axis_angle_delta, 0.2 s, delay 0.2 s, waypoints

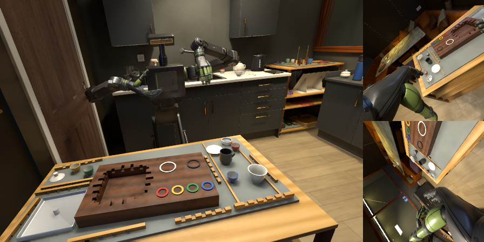R 486 -117 374, 18 86 47, 38 38 -84, 96, tips 15 -12 123, 21 106 124, 4 106 125, -13 107 122, -28 104 102. L 422 166 336, 0 0 -100, -100 0 0, 96, tips 15 12 123, 21 -106 124, 4 -106 125, -13 -107 122, -28 -104 102. Base. Camera 1440 -158 536, -91 17 -39, 21 97 -7

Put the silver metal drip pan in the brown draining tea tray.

right position: 7.6 -4.3 -0.2; rotation: 0.67 0.72 -0.19 63.6; thumb: 0.0 0.0 0.0
left position: -0.1 0.0 0.0; rotation: -0.42 -0.89 0.21 0.1
